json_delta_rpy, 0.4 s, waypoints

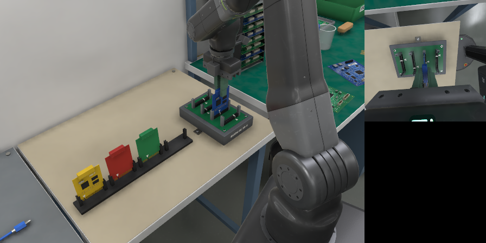R 411 -279 134, 0 0 -100, -97 25 0, 11. Camera 13 491 733, 45 -62 -64, -83 -55 -5

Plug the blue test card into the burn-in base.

{"arm": {"position": {"x": -0.3, "y": 0.4, "z": 0.5}, "rotation": {"roll": 0.1, "pitch": 0.2, "yaw": 0.1}, "grip": 0.25}}
